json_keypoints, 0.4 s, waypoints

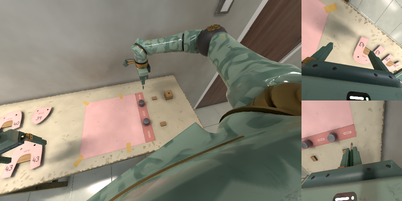R 544 -262 134, 2 0 -100, 94 -33 1, 10. L 458 339 139, 0 0 -100, 0 100 0, 110. Base. Head -33 54. Camera 115 -40 600, 49 -32 -81, -55 -84 0
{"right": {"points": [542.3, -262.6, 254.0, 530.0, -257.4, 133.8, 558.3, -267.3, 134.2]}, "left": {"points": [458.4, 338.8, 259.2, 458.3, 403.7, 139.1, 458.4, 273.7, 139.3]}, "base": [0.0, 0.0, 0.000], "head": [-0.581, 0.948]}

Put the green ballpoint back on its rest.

{"right": {"points": [455.5, -364.8, 258.2, 446.7, -361.1, 138.2, 465.6, -367.7, 138.3]}, "left": {"points": [458.1, 338.8, 259.1, 458.1, 403.7, 139.0, 458.2, 273.7, 139.1]}, "base": [0.0, 0.2, 0.000]}
